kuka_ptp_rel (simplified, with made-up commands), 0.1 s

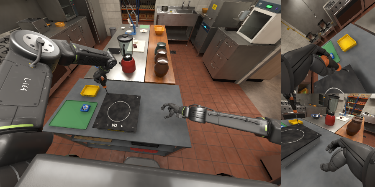R joints 68 63 -106 122 27 -24 89, 418 -116 173, -13 51 -85, 97 25 1, 44, tips 12 11 104, 20 67 105, 5 68 105, -8 34 55, -18 33 50. L joints 108 26 -142 73 95 -81 138, 581 326 252, 0 0 -100, 14 -99 0, 26, tips 12 -18 105, 20 -56 105, 5 -57 106, -9 -36 47, -18 -35 43. Torso joints 918. Base. Head 6 51. Camera 129 7 721, 62 6 -78, 10 -99 0

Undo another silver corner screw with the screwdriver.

R: GRIP(44.3)
L: PTP_REL {A1 0.23, A2 0.08, A3 0.01, A4 0.20, A5 0.03, A6 -0.12, A7 0.00}
L: GRIP(10.8)
